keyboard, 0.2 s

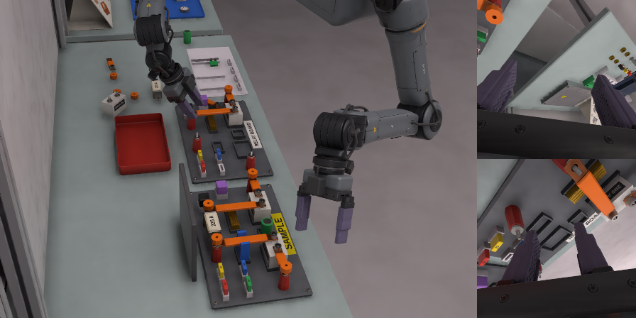R -85 966 1475, 47 88 10, 34 -29 90, 44. L 209 861 872, -7 86 -51, 67 -34 -66, 94. Base. Camera 1098, 3 61 79, 100 -5 0

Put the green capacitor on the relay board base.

R> a6 w51 i5 e12 j3
